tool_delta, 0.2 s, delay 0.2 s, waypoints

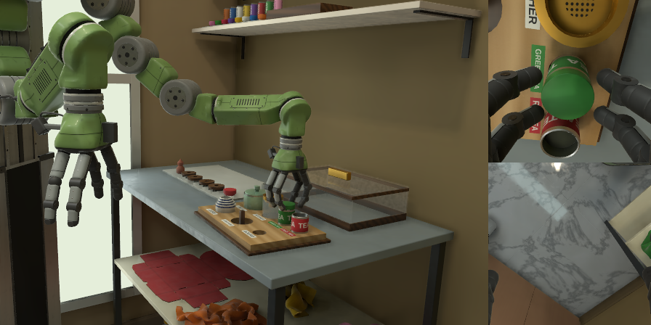R -248 220 735, 0 100 0, 19 0 98, 126, tips 18 -74 147, 18 74 147, -18 74 147, -18 -74 147. L 128 347 1221, -1 100 1, 84 0 54, 43, tips 18 29 147, 18 -30 147, -18 -30 146, -18 30 147. Base. Camera 429, 1 19 98, 100 -3 0

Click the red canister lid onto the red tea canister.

R500500500500500500500 L536499460500499500499t500500500i500500500m500500500r500500500 B500500500
